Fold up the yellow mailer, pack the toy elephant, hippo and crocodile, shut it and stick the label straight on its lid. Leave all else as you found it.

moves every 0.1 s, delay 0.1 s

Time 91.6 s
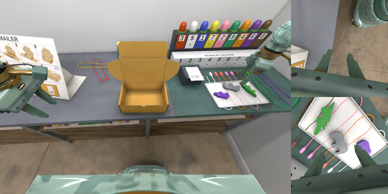C554 R634596348500600500452500412075e622531278 L420576287501600500502500400040e365532241 E500554

hold
R500507500500500500496
R500516500
R501525500500501500500
R501530499
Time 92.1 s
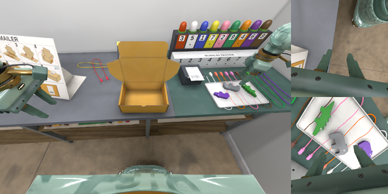C554 R634599348500600500452500412071e622533278 L420576287500600500502500400040e365532241 E500554

R501529499
R500524499
R500519499
R500514500
R500507500
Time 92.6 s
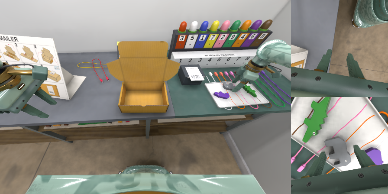C554 R634614348500600500451500413071e621540280 L420576287500600500502500400040e365532241 E500554

hold
hold
R500499500500500500460
R500499500500500500460
R500499499500500500460
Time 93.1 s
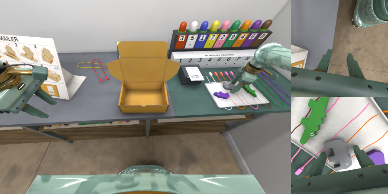C554 R634615348500600500451500413057e620541281 L420576287500600500502500400040e365532242 E500554

R500499499500500500490
R500499500500500500490
R500500500500500500490
hold
hold
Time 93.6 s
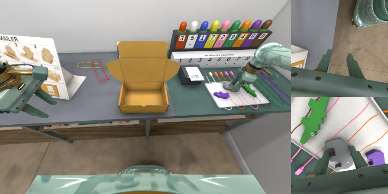C554 R634615348500600500452500413053e620541281 L420576287500600500502500400040e365532242 E500554

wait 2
R500491500
R500482500e502488497
R499472499
R498466498
R493466497500500500500
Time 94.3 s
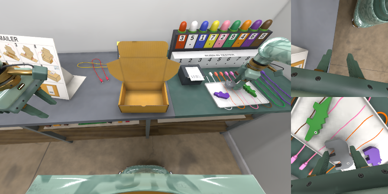C554 R634609348500600500451500413053e621537279 L420575287500600500502500400040e365531241 E500554

R486470495500501500500
R476479491500505500500
R467488487500510500500
R459495485499511500500e505489491
R453498483499511501500e503489494
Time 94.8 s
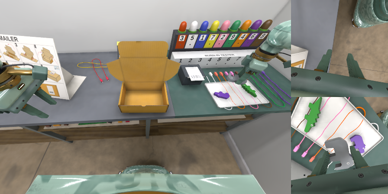C554 R624595344501600501445501417053e626530273 L420575287500600500502500400040e365532242 E500554

R449500482500512501500 L499500500500501500500
R450500482500512501500
R450499482499511501500
R449500482499511500500
R449500482499512500500
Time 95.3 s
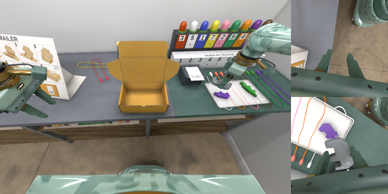C554 R597595335500600501428501430053e626525271 L420575287500600500501500400040e365531241 E500554

R449500481500512501500
R450500482500511501500e486486514
R449500482499512501500
R448499484499513501500
R448500487500513500500
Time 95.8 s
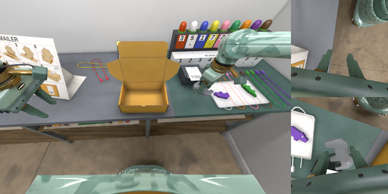C554 R570595326501600500415501448053e619519279 L420576287500600500501500400040e365532242 E500554

R447500491500513500500
R447500494500512501500
R447499497500511501500
R447499501500510501500
R447500505500510501500
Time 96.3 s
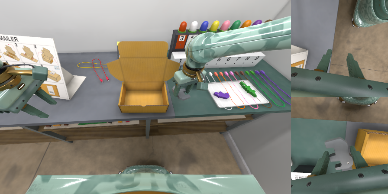C554 R542595322501600500405501469053e600513292 L420576287500600500501500400040e365532242 E500554

R447500508500511501500
R448499510500511501500
R450499511501511501500
R456499510501509501500
R463499508501508500500
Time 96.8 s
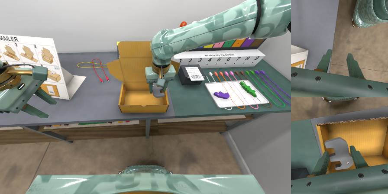C554 R514595326501600499401500489053e574512301 L420576287500600500501500400040e365532241 E500554

R473499506500506500500
R482499504500504501500
R491500503
R497500501 L501499499
hold
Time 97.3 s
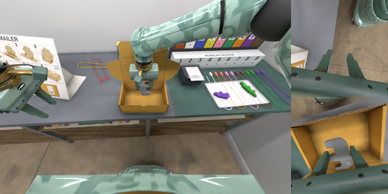C554 R501594329500600499400500499053e561513302 L420576287500600500501500400040e365532241 E500554

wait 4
R501498500
hold
R500499500
hold
hold
R501506499
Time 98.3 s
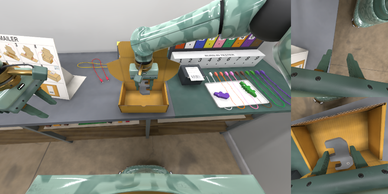C554 R501594329500600500400500499053e561513302 L420576287500600500501500400040e365532241 E500554

R501513499
R501520500e497510503
R501525500e495511503
R500527499e496516504
R500526499e496517504
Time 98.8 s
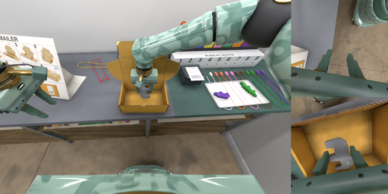C554 R501603329500600499400500499053e560517303 L420575287500600500501500400040e365531241 E500554

R500521500
R500516500
R500513499
R500510499501500500510
R500505499500500500506
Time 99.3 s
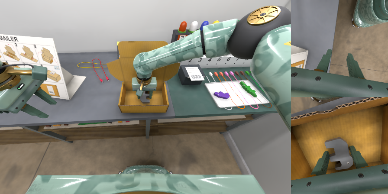C554 R501614329500600500400500499053e558525305 L420575287500600500501500400040e365532241 E500554

hold
hold
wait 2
R500498500
R500492500
R500483500
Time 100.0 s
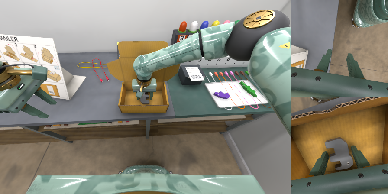C554 R501615329500600499400500499059e558525305 L420575287500600500501500400040e365532241 E500554

R500472499
R501465500
R501463500
R502466499500499500516
R506475498500498500500
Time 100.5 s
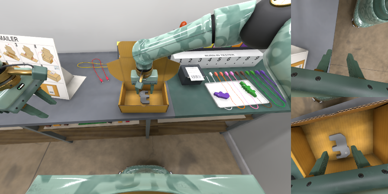C554 R501600329500600500400500499059e561516303 L420575287500600500501500400040e365532242 E500554

R511485496500497500500
R521493493500493500500
R532498490500490500500
R542500487500487500500e541495493
R548500485499485500500
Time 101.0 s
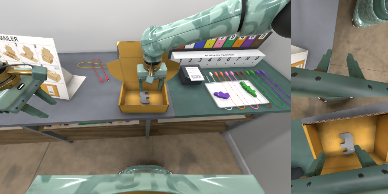C554 R510593326500600500401500488075e572511301 L420575287500600500501500400040e365532241 E500554

R550501484499484499500
R552501484500483499500
R552501486500483500500
R554501487500483500500
R554501491499483499500
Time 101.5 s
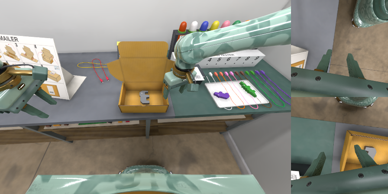C554 R537593319499600501409500459075e599512292 L420576287500600500501500400040e365532241 E500554

R555501496499482499500
R554502502500482499500
R555502506500482499500
R554502511500483499500
R553501515500483499500
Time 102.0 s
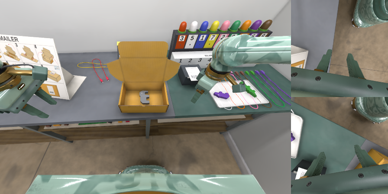C554 R566594317499600500428500431075e622520276 L420576287500600500501500400040e365532241 E500554

R552501518500483499500
R551501520500483499500
R550502521500483499500
R549502520500484499500e504506495
R543501517500486499500e502503497
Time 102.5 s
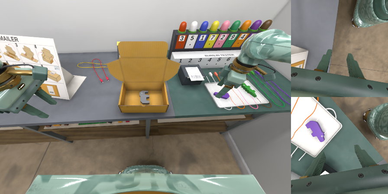C554 R594595327500600500453500412075e630527266 L420576287500600500501500400040e365532242 E500554

R536500515500488499500e500504501
R528500512500491500500e499502502
R519501508500494500500
R510500504
hold
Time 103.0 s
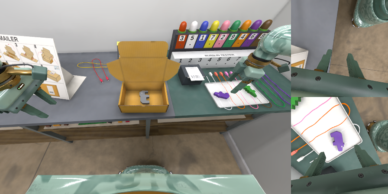C554 R612596334499600499472499404075e630529266 L420575287500600500501500400040e365532241 E500554

hold
hold
R500507500501500500485
R501516499501501500500
R501525499
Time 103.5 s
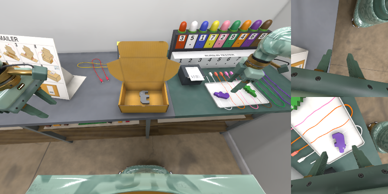C554 R613598334500600500472500404060e630529266 L420575287500600500501500400040e365532242 E500554

R501530499500501500500
R501528499500501500500
R500524499
R500519499
R500514499
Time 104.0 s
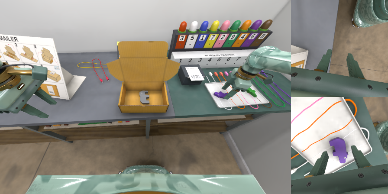C554 R613613334500600500471500404060e629535268 L420575287500600500501500400040e365532241 E500554

R500507500
hold
hold
R500499499500500500460
R500500499500500500460
R500500500500500500460
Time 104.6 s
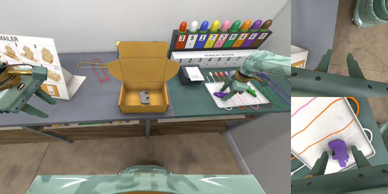C554 R613615334500600500471500404058e629536269 L420575287500600500501500400040e365532241 E500554

R500500500500500500490
R500500500500500500490
R500500499500500500490
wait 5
R500492500
R500483500
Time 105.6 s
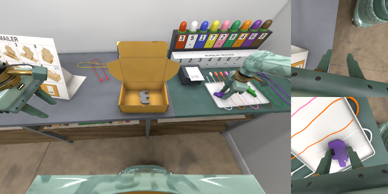C554 R613615334500600500471500404041e629536269 L420575287500600500501500400040e365531241 E500554

R500473500
R499467499e502486495
R494466497e501485497
R488469495500501500500
R481478493500505499500
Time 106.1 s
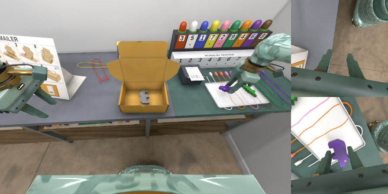C554 R610598333500600501470501405041e631529265 L420575287500600500501500400040e365531241 E500554

R474487491499510500500
R464495487499512500500
R456498484500513500500
R452499483500514500500
R451499482500514501500
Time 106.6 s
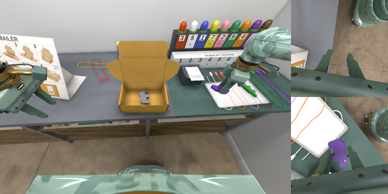C554 R593594327501600501452501412041e630526266 L420575287500600500501500400040e365531241 E500554

R450500482500514501500e488488516
R450500482499514501500e484485519
R450499484499514501500
R450499486500514500500
R449500489500514500500
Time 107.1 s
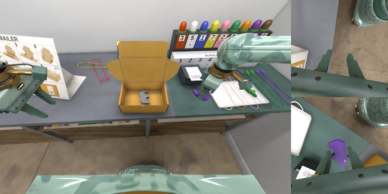C554 R566594318501600500431500428041e622520276 L420575287500600500501500400040e365531242 E500554

R448500493500514501500
R447500496500515501500
R448500500500515501500
R448499504500514501500
R447499508500514501500
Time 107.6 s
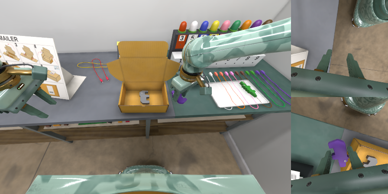C554 R538594316501600500414501449041e602513291 L420575287500600500501500400040e365531242 E500554

R447499511501514501500
R448500512501514501500
R450500513500514501500
R450499514500514501500
R449499514501514501500
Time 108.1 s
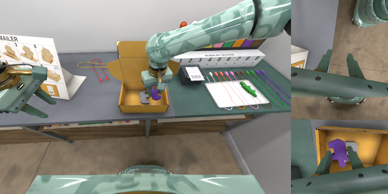C554 R510594322501600499403500474041e575512301 L420575287500600500501500400040e365531242 E500554

R452499514501513501500
R457499512501511501500
R464499510501509500500
R474499508501507500500
R482499505501505501500
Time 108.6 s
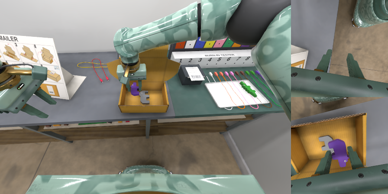C554 R488594328501600499400501495041e551515302 L420575287500600500501500400040e365531241 E500554

R491499503
hold
hold
hold
R499506500
R499513500e499512503
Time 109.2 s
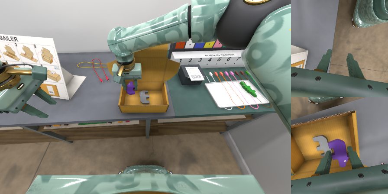C554 R484594329500600500400500498041e546517301 L420575287500600500501500400040e365531241 E500554

R499520499e500517504
R500524499
R500526499
R500526499
R500522499
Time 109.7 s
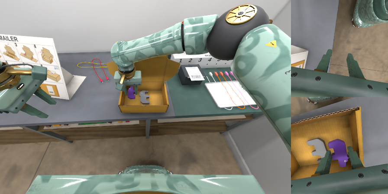C554 R484607329500600500400500498041e545526303 L420575287500600500501500400040e365531241 E500554

R500516500
R500512500
R500510499500500500510
R500506499500500500506
hold
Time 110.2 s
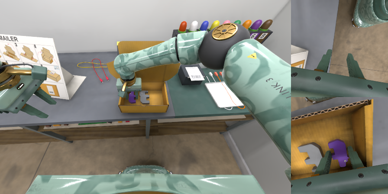C554 R484614329500600500400500498051e544531303 L420575287500600500501500400040e365531241 E500554

hold
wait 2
R501498500
R501491500
R500483500
R500474499
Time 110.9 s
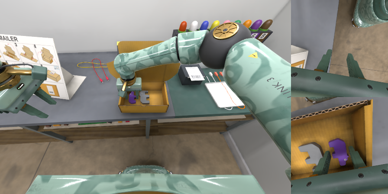C554 R484612329500600500400500498047e544530303 L420575287500600500501500400040e365531241 E500554

R501466499
R501463500
R501466499499500500528
R506475498500500500500
R514484497
